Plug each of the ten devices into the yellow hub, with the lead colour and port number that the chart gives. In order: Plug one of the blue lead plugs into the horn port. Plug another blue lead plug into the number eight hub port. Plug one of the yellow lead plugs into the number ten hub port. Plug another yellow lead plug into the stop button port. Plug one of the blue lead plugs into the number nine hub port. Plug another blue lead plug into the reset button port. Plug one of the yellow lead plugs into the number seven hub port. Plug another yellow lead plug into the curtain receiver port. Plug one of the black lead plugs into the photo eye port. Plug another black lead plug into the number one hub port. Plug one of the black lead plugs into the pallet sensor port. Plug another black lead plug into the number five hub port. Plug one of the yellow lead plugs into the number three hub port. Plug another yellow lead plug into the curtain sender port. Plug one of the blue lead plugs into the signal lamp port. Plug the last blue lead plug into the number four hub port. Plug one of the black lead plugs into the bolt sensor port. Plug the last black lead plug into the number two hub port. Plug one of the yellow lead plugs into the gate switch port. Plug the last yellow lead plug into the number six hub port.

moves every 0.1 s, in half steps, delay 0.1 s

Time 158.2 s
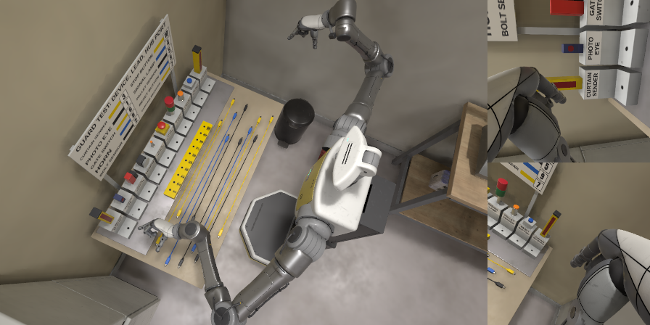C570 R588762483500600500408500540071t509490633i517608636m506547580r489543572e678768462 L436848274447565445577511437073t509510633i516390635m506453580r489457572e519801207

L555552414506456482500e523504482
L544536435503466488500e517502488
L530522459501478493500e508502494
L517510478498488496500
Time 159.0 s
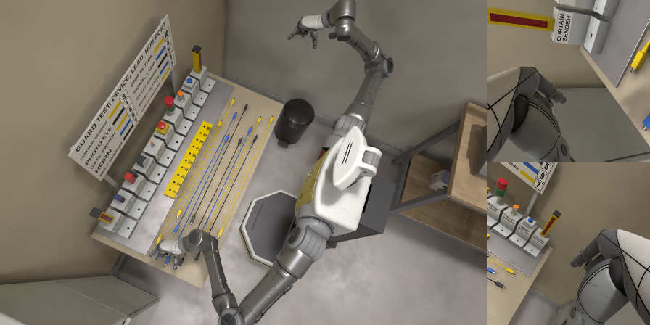C570 R588762483500600500408500540071t509490633i517608636m506547580r489543572e678768462 L447857258469571436592504461073t509510633i516390635m506453580r489457572e524801203

hold
hold
L501498497
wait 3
R503502501
R505510507500502500500
R508522514498506501500e499528498
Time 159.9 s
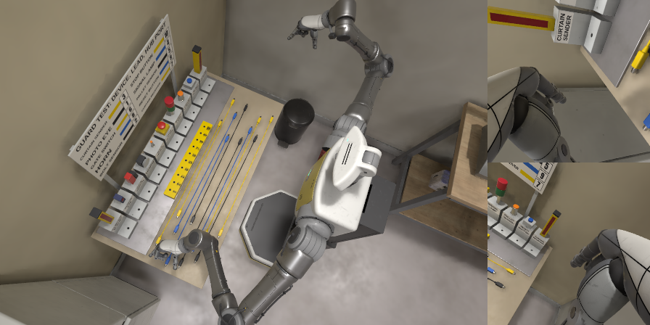C570 R588763484500600500409500540071t509490633i517608636m506547580r489543572e678769462 L447857258469571436592504461073t509510633i516390635m506453580r489457572e524801203

R510538524498510501500e495546498
R511554530496512502500e490560496
R508570534496514500500e480576493 L502498499
R503586533495514498500e470590491
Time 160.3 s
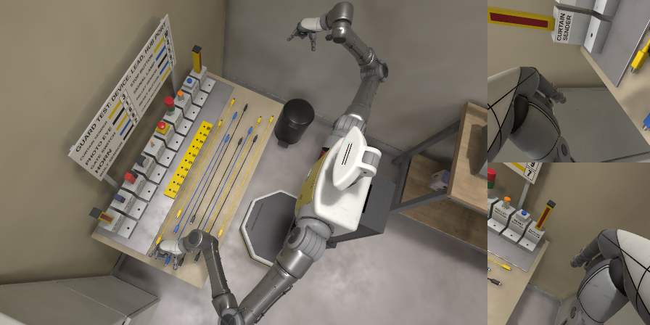C570 R590772489499600497412501547071t509490633i517608636m506547580r489543572e677778461 L447857258469571436592504461073t509510633i516390635m506453580r489457572e523801203

R494602527493514499500e463600485
R479618518492512497500e450612480
R459632506491512493500e431616477
R438644492493510488500e416614471
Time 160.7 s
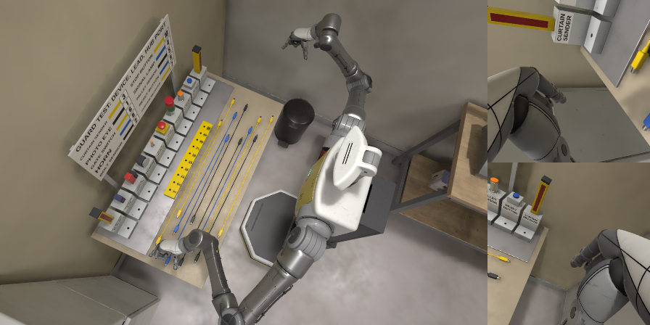C570 R586800495501599489417507556071t509490633i517608636m506547580r489543572e665806457 L447857258469571436592504461073t509510633i516390635m506453580r489457572e524801203

R422648481497508482500e412600468
R418642470503506477500e418578470
R418634461508504473500e422564470
R417626448514502472500e421558468
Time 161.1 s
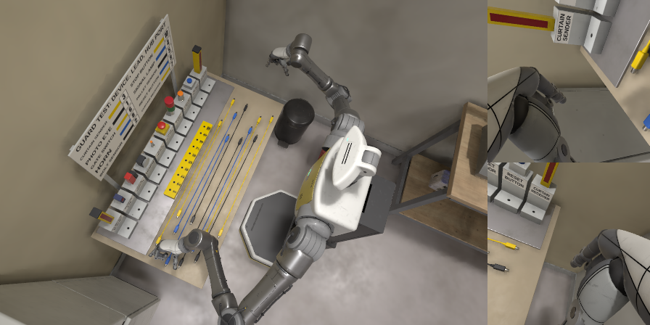C570 R569831490517598488423521560071t509490633i517608636m506547580r489543572e647824450 L447857258469571436592504461073t509510633i516390635m506453580r489457572e524801203

R413614435519496472500e420552467
R410600421524490475500e419548463
R407586409528486479500e419544458
R407568400532482484500e423538457
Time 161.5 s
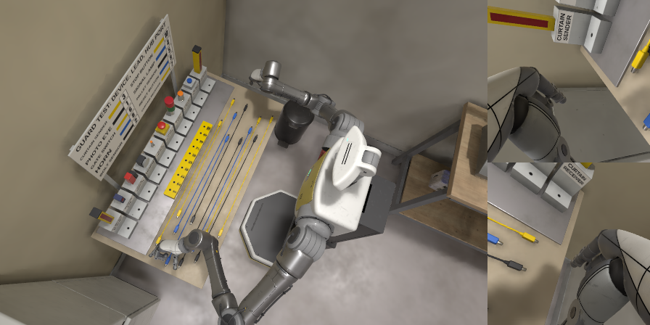C570 R552851477534594502424526560071t509490633i517608636m506547580r489543572e634832445 L447857258469571436592504461073t509510633i516390635m506453580r489457572e524801203

R411550394534480488500e425532456
R416534390534478492500e427526455
R422520388533476497500e432522457
R430508391533476501500
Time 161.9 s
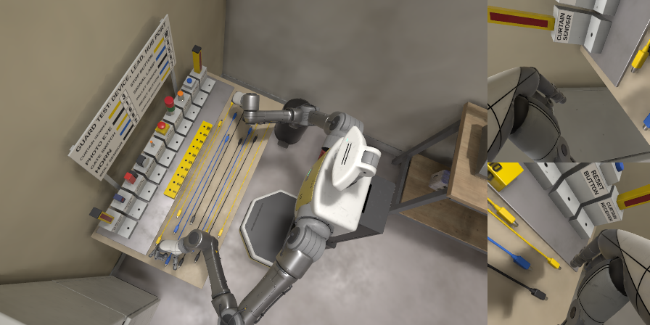C570 R531861452539585534417517553071t509490633i517608636m506547580r489543572e614840433 L447857258469571436592504461073t509510633i516390635m506453580r489457572e524801203

R437500394532476504500
R447492401529478507500
R458490411525480509500
R468488425521482508500
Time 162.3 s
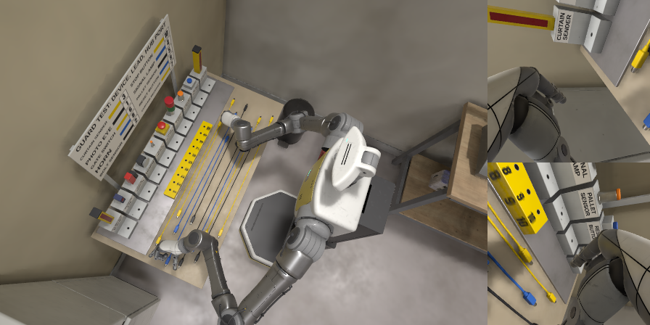C570 R518860432529576559409503541071t509490633i517608636m506547580r489543572e604842425 L446857258469571436592504461073t509510633i516390635m506453580r489457572e524801203

R476488439516484506500
R485490454510488504500
R492492471506494504500
R497496488503498503500
